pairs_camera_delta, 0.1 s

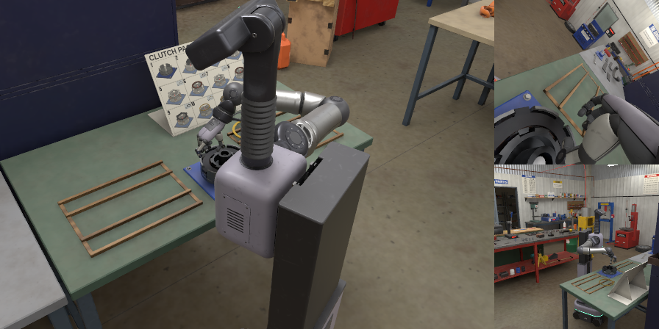R -113 -30 1360, -4 79 62, -79 35 -50, 25, tips 13 13 91, 13 66 91, 5 36 61, -8 34 54. Base. Camera 928, 2 -78 -62

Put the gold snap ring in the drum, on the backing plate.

position x=+28 y=-17 z=+13 rotation rx=+0.4 ry=+0.1 rz=-0.9 grip=+1 thumb thumb_x=+0 thumb_y=+0 thumb_z=+0 index index_x=+0 index_y=+0 index_z=+0 middle middle_x=+0 middle_y=+0 middle_z=+0 ring ring_x=+0 ring_y=+0 ring_z=+0 | base forward=+0 left=+0 turn_left=+0.0
